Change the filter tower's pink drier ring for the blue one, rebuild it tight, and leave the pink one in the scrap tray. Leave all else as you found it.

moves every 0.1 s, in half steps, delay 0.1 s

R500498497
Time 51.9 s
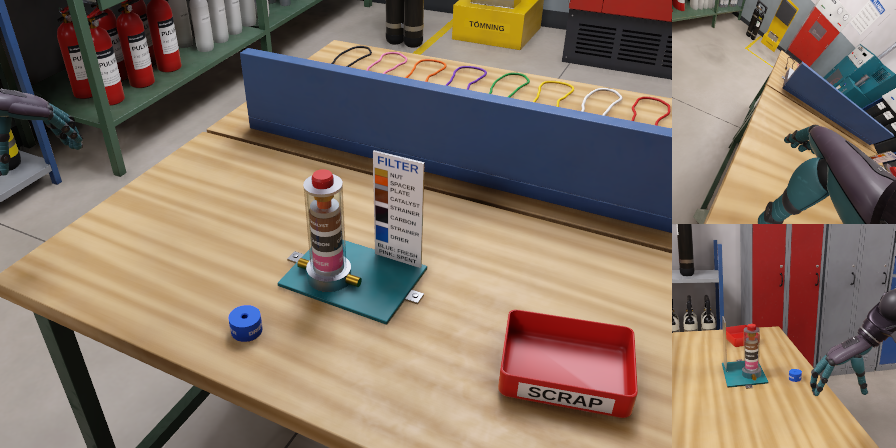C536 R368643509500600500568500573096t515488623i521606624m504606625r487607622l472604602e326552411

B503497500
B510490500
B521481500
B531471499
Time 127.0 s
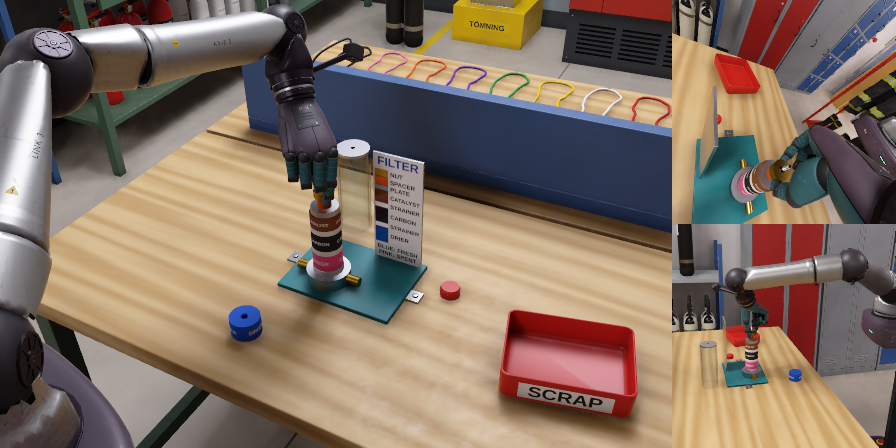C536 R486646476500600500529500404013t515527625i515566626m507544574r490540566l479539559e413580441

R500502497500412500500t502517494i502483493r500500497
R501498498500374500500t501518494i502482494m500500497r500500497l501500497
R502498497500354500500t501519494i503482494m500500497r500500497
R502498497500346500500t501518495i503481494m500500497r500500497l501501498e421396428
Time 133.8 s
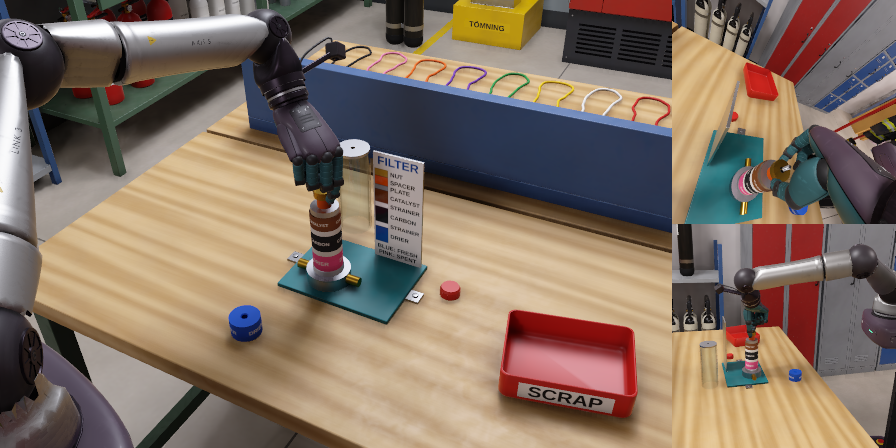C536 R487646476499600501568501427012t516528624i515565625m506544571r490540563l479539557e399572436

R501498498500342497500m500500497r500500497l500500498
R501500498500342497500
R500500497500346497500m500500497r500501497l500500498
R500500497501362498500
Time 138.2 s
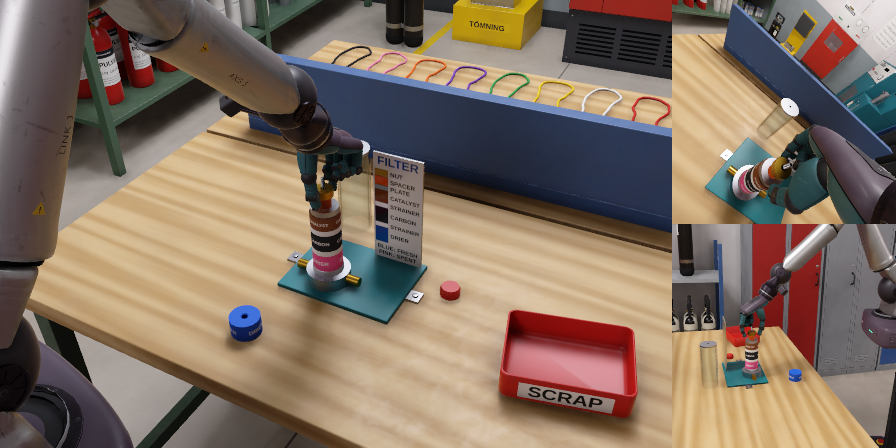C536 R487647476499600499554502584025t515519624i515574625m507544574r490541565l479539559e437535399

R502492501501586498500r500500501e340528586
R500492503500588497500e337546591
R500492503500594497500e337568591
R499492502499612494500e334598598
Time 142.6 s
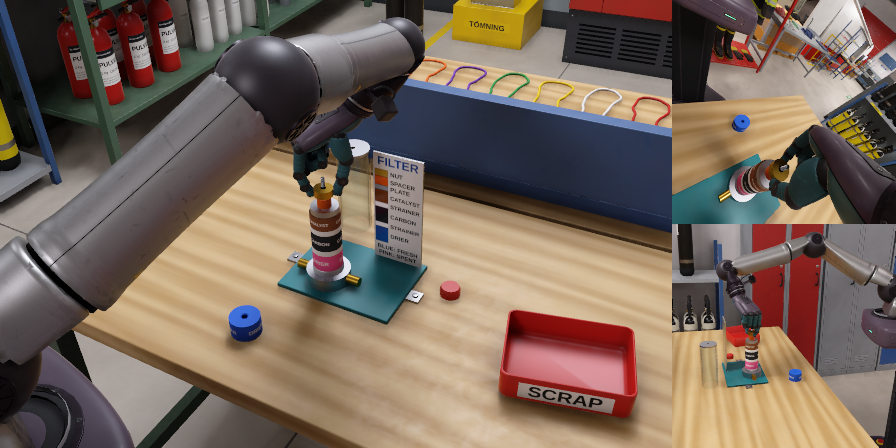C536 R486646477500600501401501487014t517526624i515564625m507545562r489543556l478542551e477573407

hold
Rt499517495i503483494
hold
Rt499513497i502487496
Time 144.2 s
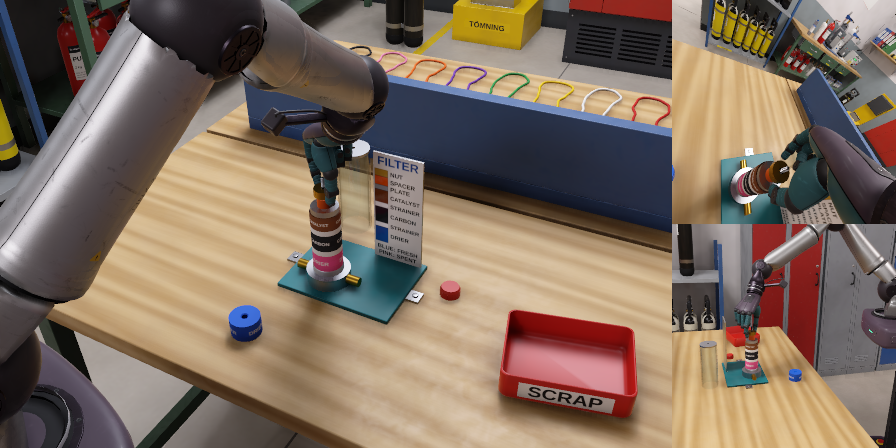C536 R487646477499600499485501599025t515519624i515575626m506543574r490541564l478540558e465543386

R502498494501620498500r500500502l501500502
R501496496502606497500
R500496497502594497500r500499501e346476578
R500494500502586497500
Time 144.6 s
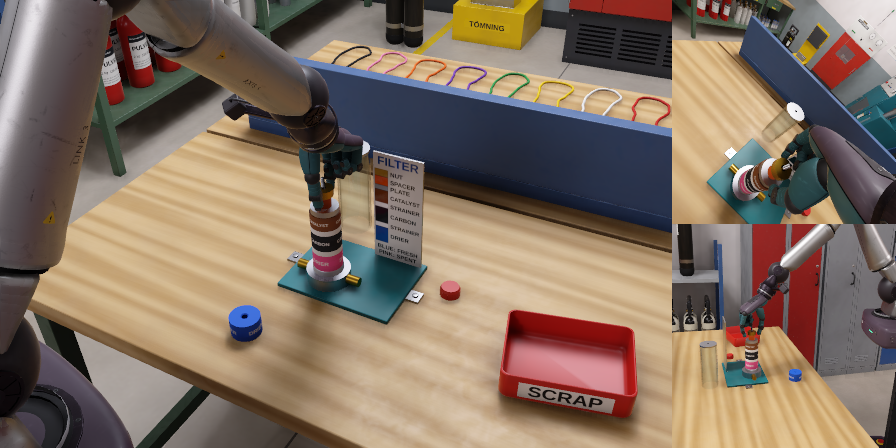C536 R487646476499600499544501590025t515519624i515575626m506543574r490541566l479539559e443535396

R500494500501584498500e343510585
R500494500501586498500e338528589
R500494500500590497500e338546589
R500494500500594497500
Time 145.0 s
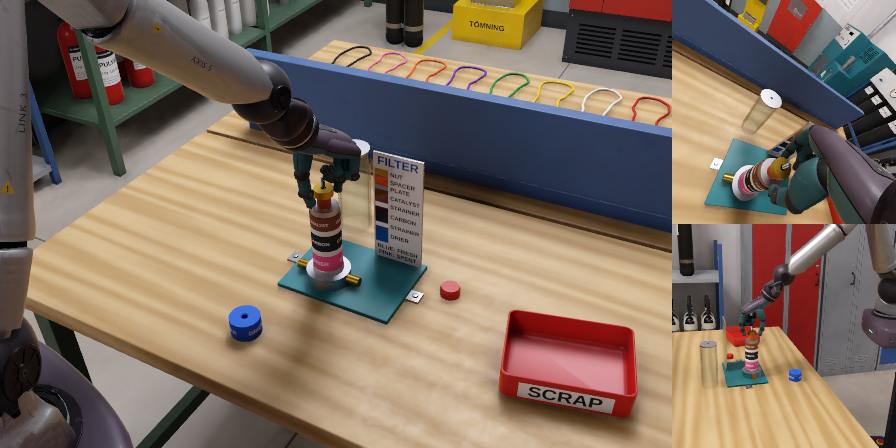C536 R487647476498600500579502562025t515519624i515575626m506543574r490540566l479539559e420538409

R499492502498612496500
R498492503498630496500
R495492504499646494500
R494492505499652494500
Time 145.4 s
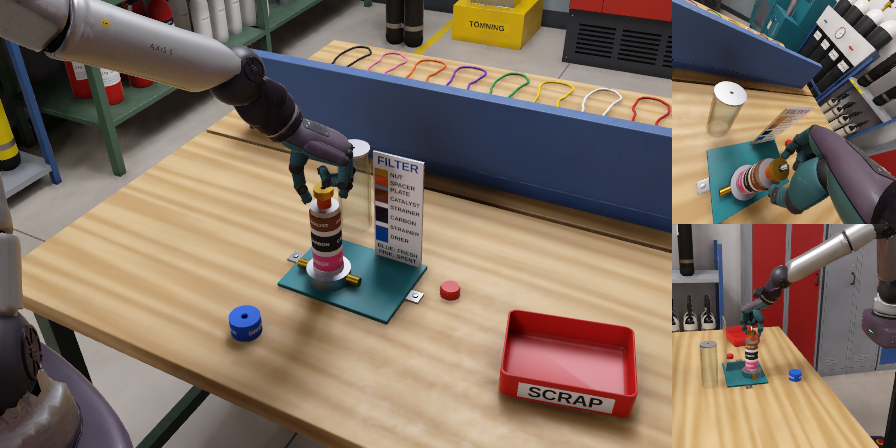C536 R487646475498600500600502502025t515519624i515575626m506543574r490540566l479539559e398554424

R493494503498656496500
R493498503497656498500
R494500501496658499500
R494502501496650499500t500506500i500494500
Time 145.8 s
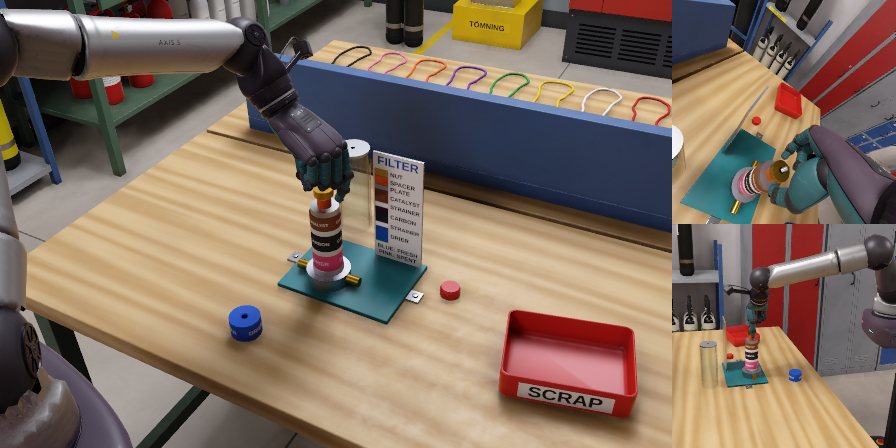C536 R486645476500600502569501428025t515519624i515575626m506543574r490540566l479539559e400573437

R497500498496610499500t500512500i500488500
Rt500511500i500487500
R497500498499524502500t500510500
R497500498499498502500t501504499i501495498
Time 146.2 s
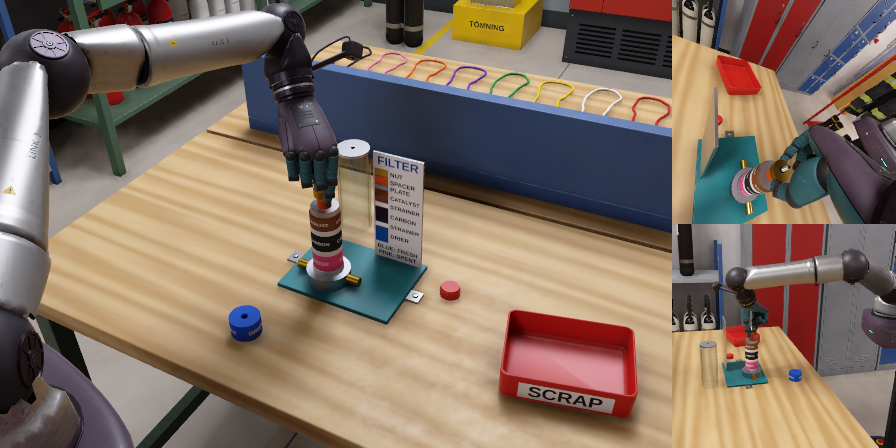C536 R486645476501600500529500404014t514526625i515567627m506543574r490540566l479539559e412581441

R498502499499452502500t502511496i502488495m500500498r500500498l500500498
R500500497499408502500t502518494i503480493m500500497r500500497
R500498497500372500500t502520494r500500497l501500497e389432457
R501498496500354500500i503480494m500500497r500500497
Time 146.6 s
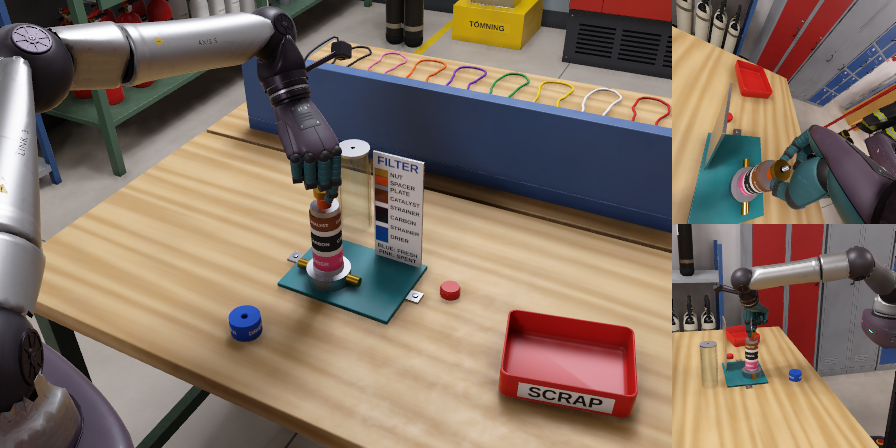C536 R486646476499600501561501421012t516528624i515566625m506543571r490540563l479539557e403575438

R502498497500346497500t500519494m500500497r500500497l501501498
R502498497500342497500m500500497r500500497l500500498
R501500498500342497500m500500497r500500497l500500498
R501500498501346498500
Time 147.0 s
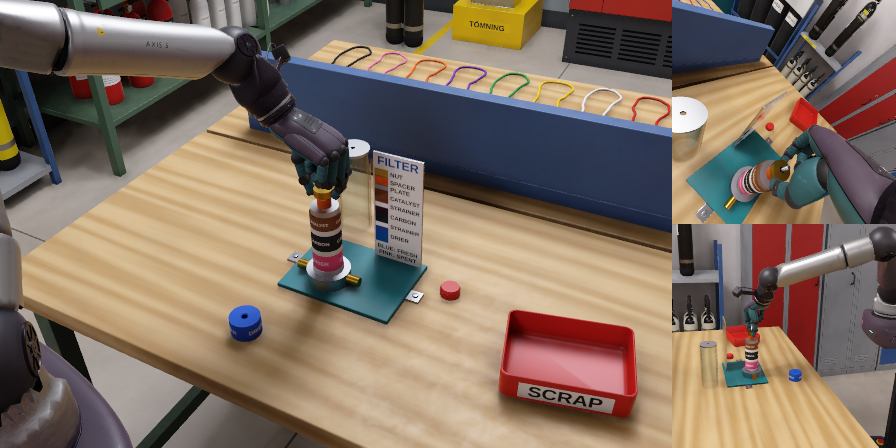C536 R487646476498600500600502491012t517527624i515565625m506543568r490540560l479540554e396558427

R501500498501362498500t499519494m500500497r500501497l500501498
R500500500502382497500
R500500500502398497500t498519494m500500497l500501498e650420404
R500500500501408498500e655442408
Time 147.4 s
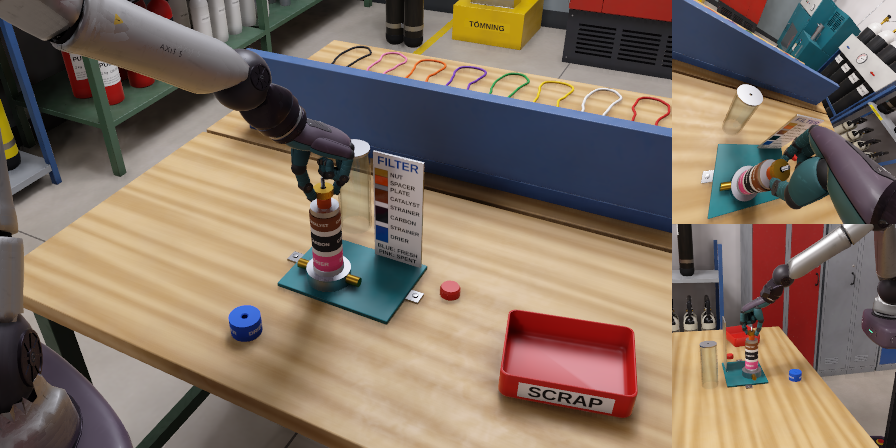C536 R487646476499600499583501556012t517528624i515565625m506543564r490541557l478541552e415540411

R500500500503414500500m500501498r500501499l500501499e657460407
R500498500503416500500
R502498501503418500500e648494413
R502498501502412501500t498518494m500501500r499501499e648512418
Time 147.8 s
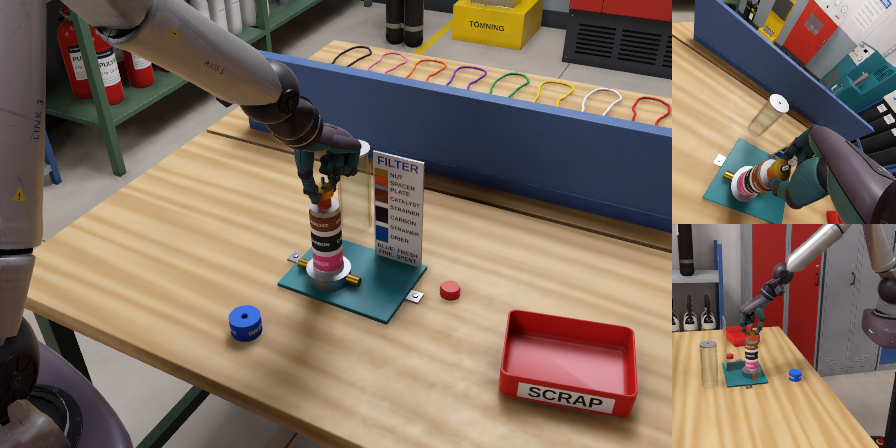C536 R487646476500600499550501586012t516528624i515566625m506544563r490542556l478542551e438535398

R502500501502400501500
R502498501502388501500
R502498501503372502500e644566447
R500498503503358502500
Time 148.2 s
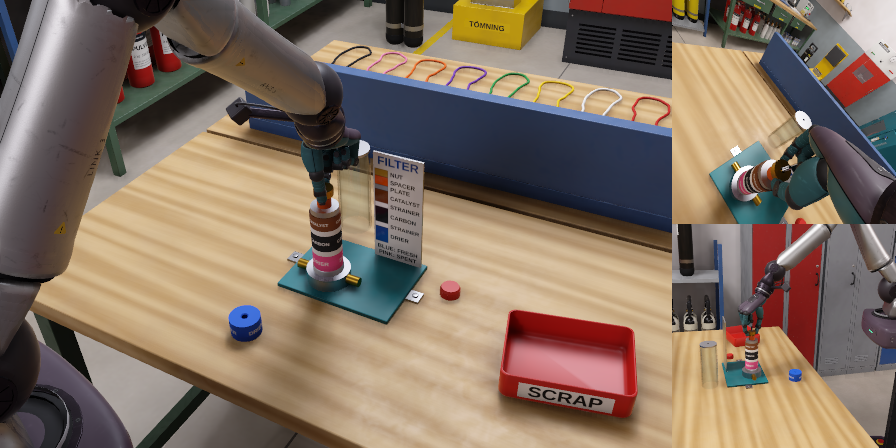C536 R487646477501600498497502600013t515528624i515565625m506545563r490542556l478542551e460540387

R500498503502350504500
R502498501502346504500
R500498500502344504500
R500498500500344503500
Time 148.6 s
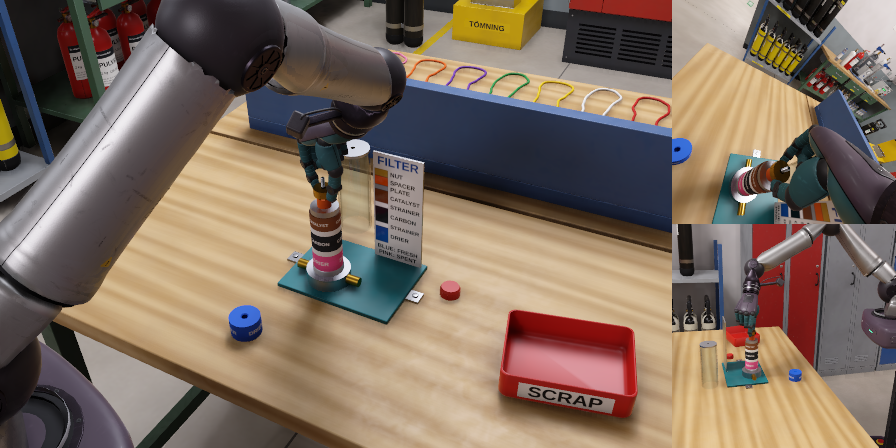C536 R486645477501600500426501567014t515526624i515564625m506545562r490542556l478542551e475555390

R500498500500344503500
R500498500499352502500
R500498500499390502500
hold
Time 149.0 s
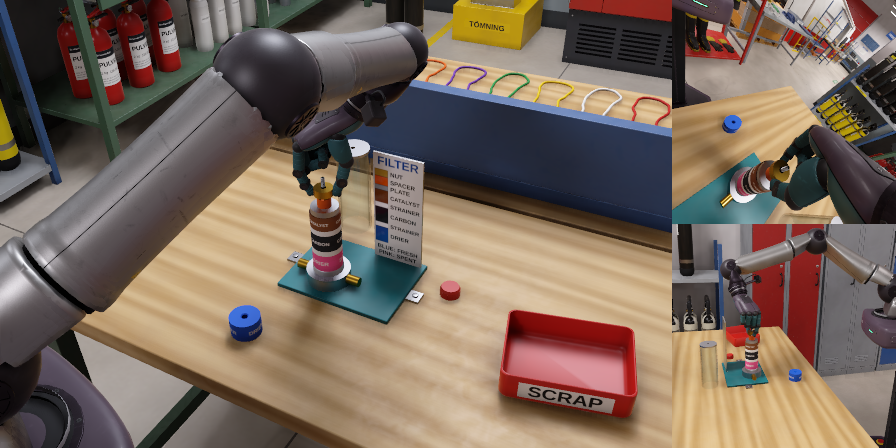C536 R486645477500600501400500495013t516527624i515564625m506545563r490542556l478542551e478571405

hold
hold
R500498500
hold
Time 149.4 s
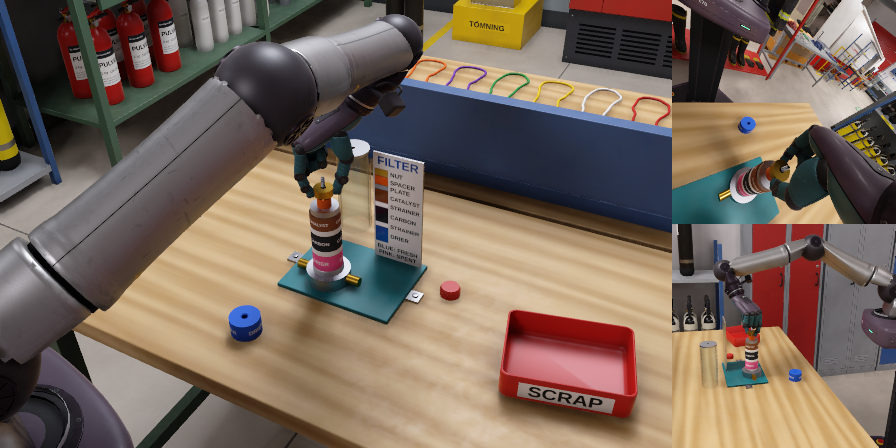C536 R486645477500600500401500483013t516527624i515565625m506545563r490542556l478542551e477574408

R497500500
Rt497520494r500501500
hold
hold
R500498500t498517495i503484494
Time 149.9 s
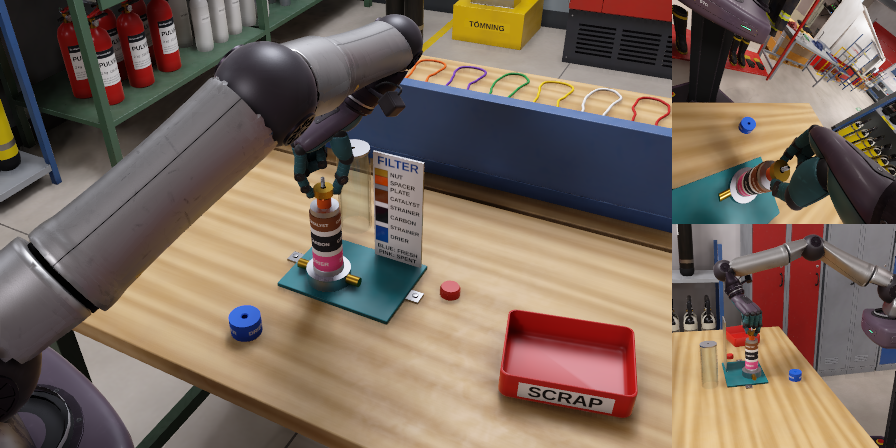C536 R486645477500600500401500483013t516527624i515565625m506545563r490543556l478542551e477574408

R502498501500510500500t499507498i501493498
R502498501500548500500t500499500i500501500
R502498501500594500500t500497500i500502500
R502498501500630500500t500495500i500504500
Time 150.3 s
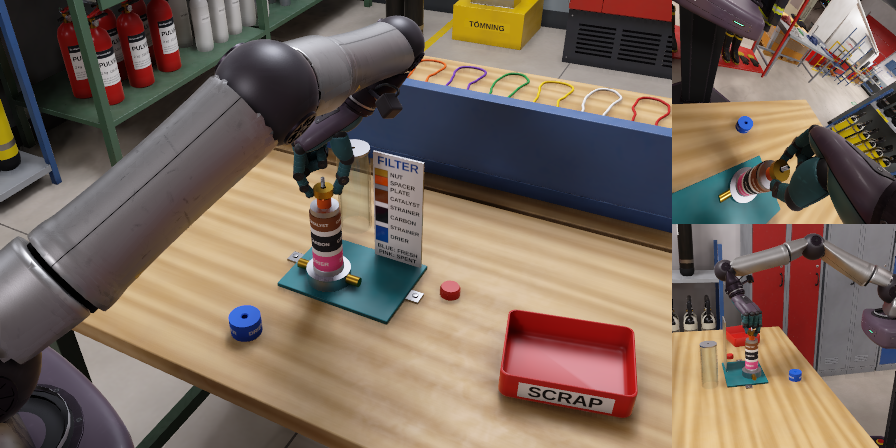C536 R486645477500600500400500502016t516525624i515567625m506545563r490543556l478542551e478571404

R503496500500648500500t500493500i500508500m500499504r500498503l501498502
R502496497499656502500m500499506r500497504l500499502
R503496495502658501500t500498500i500504500m500500506r500498507l501498505
R502498494502658501500m500500506l500500504
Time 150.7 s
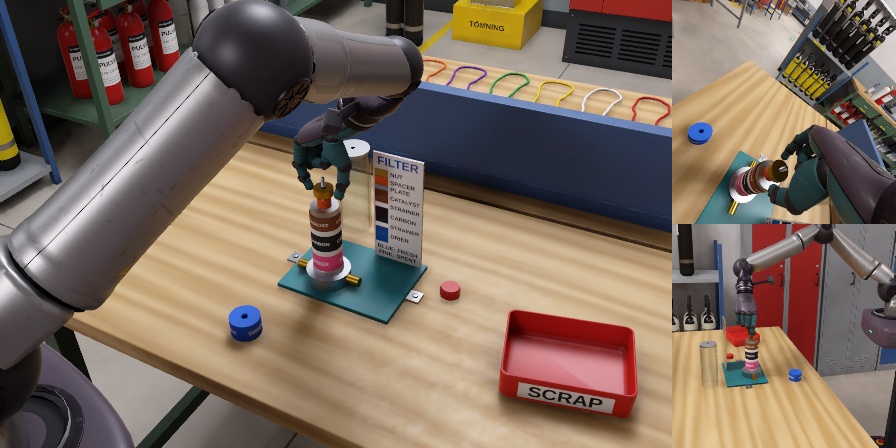C536 R487645478500600499431501572026t516519624i515574625m506544568r490540560l478540554e475554389

R503498492502656501500m500500505r500499503l500499503
R503500492500648500500m500499504r500500502l500500502
R503498492501636498500r500500502
R503498495501622498500l501500502
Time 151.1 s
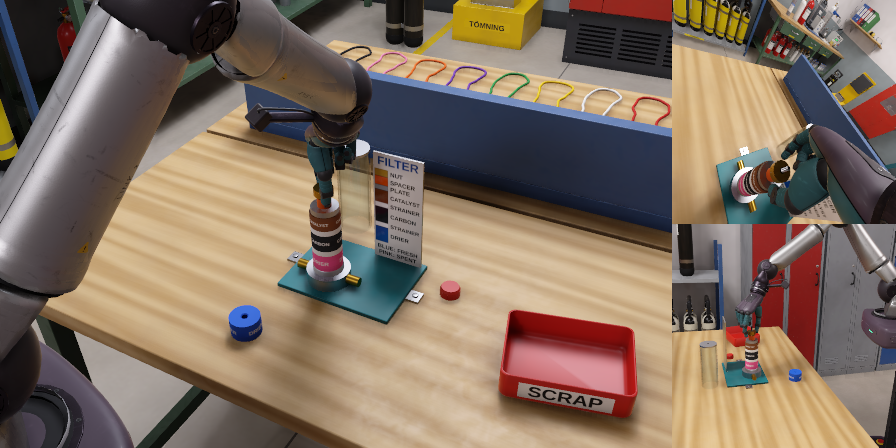C536 R487646477499600498503502600025t516519624i515574625m506543573r490540564l478540558e459540387

R502494497502606497500m500500501r500500502
R501492498504594498500r500500501e350476575
R500492500502586497500e350494578
R502492501501584498500e348510582
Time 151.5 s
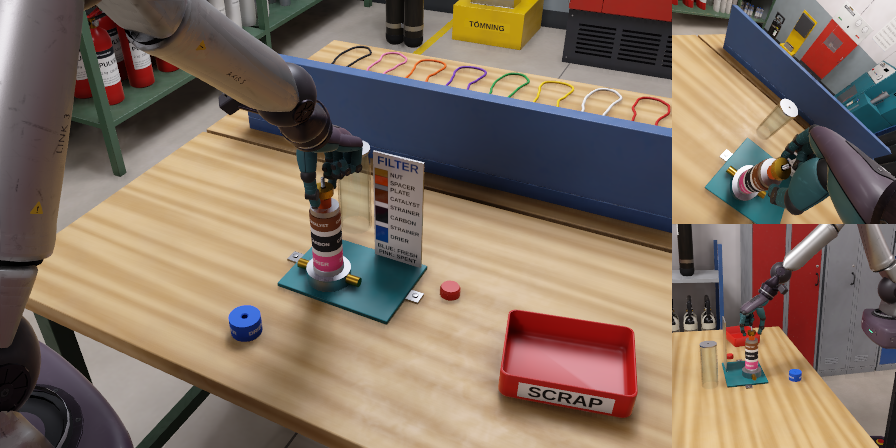C536 R487646476499600499553501585025t516519624i515574625m506543574r490540566l479539559e437535398

R502494501501586498500e342528587
R502494501501590498500
R500492500500596497500e339566590
R499492502500612497500
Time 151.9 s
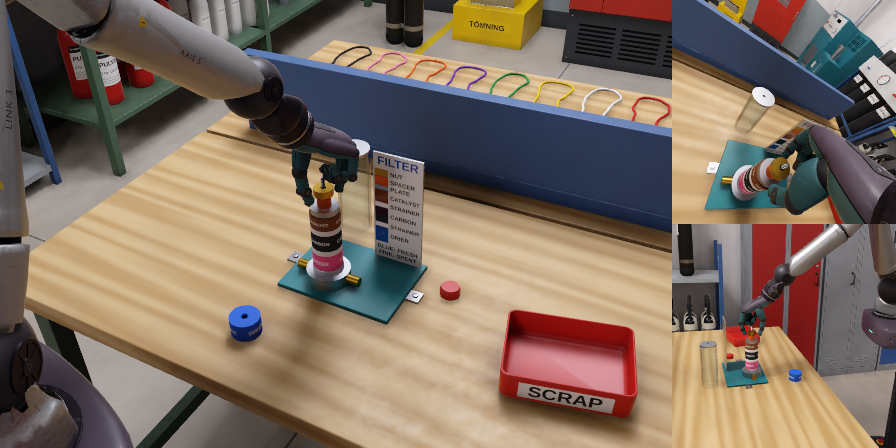C536 R487646475498600500586502552025t516519624i515574625m506543574r490540566l479539559e414540412

R498490503498630496500
R498490503498646496500
R495490504499654494500
R495494504498656496500
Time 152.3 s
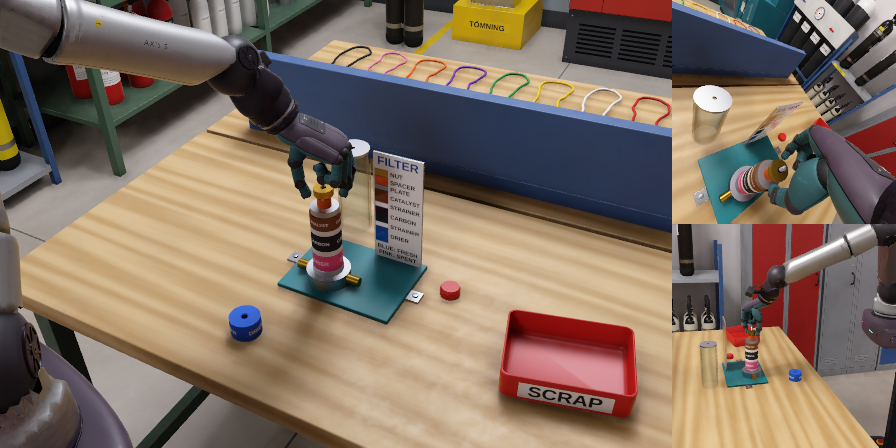C536 R487645476498600501598502482025t516519624i515574625m506543574r490540566l479539559e396558427

R493496503498658496500
R493500503497658498500
R494500501497650500500t500505501i500494500
R496500499496610502500t499511501i500488500
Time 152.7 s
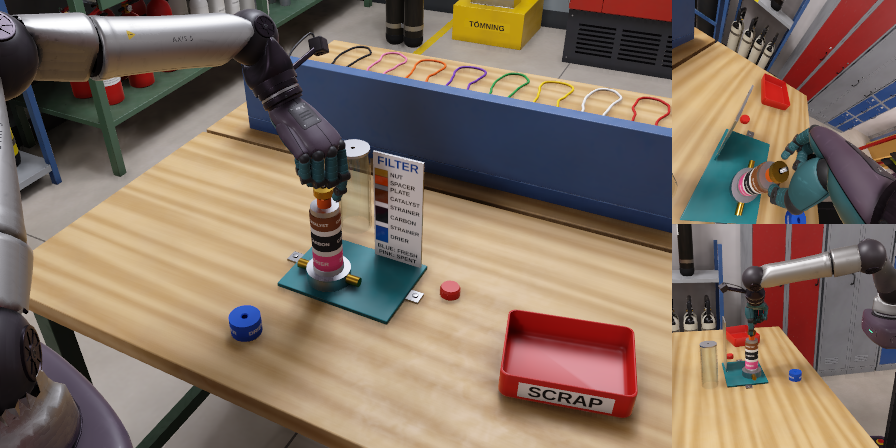C536 R486644476501600502553501415023t516520624i515573625m506543574r490540566l479539559e405576439

Rt499511500i500488500
R497498498496524502500t499509500i500491500
R497500498499498502500t501505498i501495498m500500499r500500499
R497500498500454500500t502513496i502488496m500500497r500500497l500500498
